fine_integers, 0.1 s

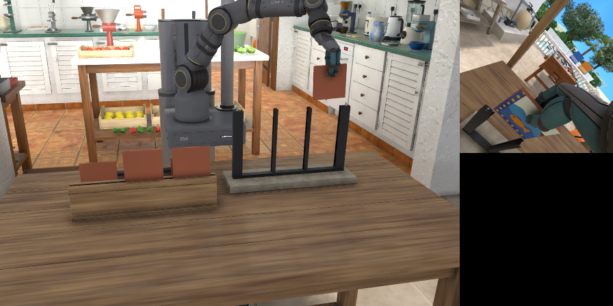R 476 363 1118, 5 0 -100, 100 1 5, 3, tips 13 30 104, 20 46 105, 5 46 105. Base. Camera 1632 -156 1339, -92 18 -36, 19 98 1
47586,36338,111753,21855,22076,574,344,1273,3018,10406,2025,4606,10523,477,4637,10488,0,0,0

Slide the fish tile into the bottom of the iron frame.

47596,36273,111786,21850,22080,576,0,1361,4130,10010,1878,3968,10266,538,4130,10309,-2,-14,-7
